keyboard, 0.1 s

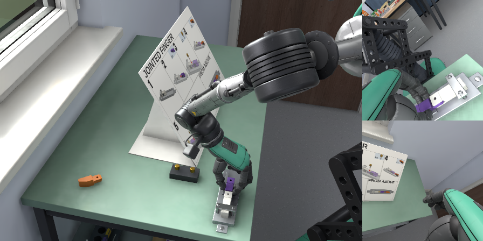R 338 379 1056, 0 100 0, -58 0 81, 96, tips 15 -12 123, 21 106 124, 4 106 125, -13 107 122, -28 104 102. L 134 747 719, 0 100 0, -98 0 22, 13, tips 15 -31 124, 23 -59 126, 6 -60 125, -10 -42 56, -22 -41 51. Base. Camera 779, 1 61 80, 100 -2 0

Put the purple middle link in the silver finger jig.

L> z3 thumb 0 1 0 index 0 -2 0 middle 0 -2 0
